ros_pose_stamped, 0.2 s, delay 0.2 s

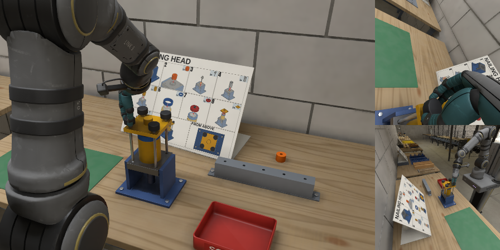R 461 143 222, 0 -1 -100, 74 68 -1, 20, tips 14 23 104, 20 56 105, 5 56 105. Base. Camera -174 -268 605, 82 33 -47, 38 -93 0
pose: {position: {x: 0.4610, y: 0.1433, z: 0.2222}, orientation: {x: 0.402, y: 0.916, z: -0.007, w: 0.001}}
gripper: {position: 0.0204}
thumb: {thumb_x: 0.0144, thumb_y: 0.0230, thumb_z: 0.1041}
index: {index_x: 0.0200, index_y: 0.0558, index_z: 0.1053}
middle: {middle_x: 0.0051, middle_y: 0.0560, middle_z: 0.1050}
base: {forward: 0.0000, left: 0.0000, turn_left: 0.000}

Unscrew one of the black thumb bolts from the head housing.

pose: {position: {x: 0.4623, y: 0.1441, z: 0.2231}, orientation: {x: -0.053, y: 0.999, z: 0.000, w: 0.001}}
gripper: {position: 0.0054}
thumb: {thumb_x: 0.0131, thumb_y: 0.0368, thumb_z: 0.1001}
index: {index_x: 0.0189, index_y: 0.0496, index_z: 0.1038}
middle: {middle_x: 0.0050, middle_y: 0.0478, middle_z: 0.1020}
base: {forward: 0.0000, left: -0.0001, turn_left: 0.000}
